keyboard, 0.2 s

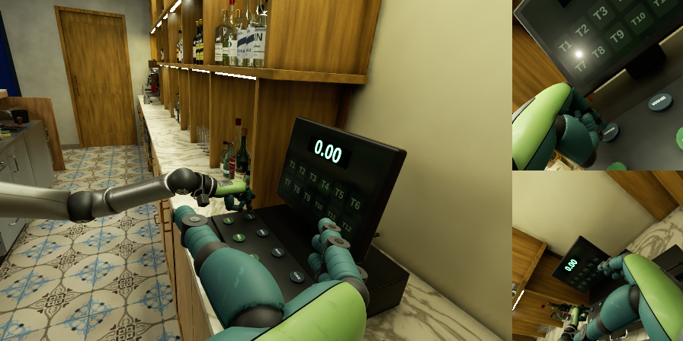R 12 115 173, -21 3 98, 96 21 21, 96, tips 15 -12 123, 21 106 124, 4 106 125, -13 107 122, -28 104 102. L 2 406 711, 48 85 21, -78 52 -34, 0, tips 21 -44 81, 18 -47 124, 6 -44 75, -10 -40 66, -22 -39 60. Camera 1476, 2 36 93, 100 -6 0

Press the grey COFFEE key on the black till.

L> f11
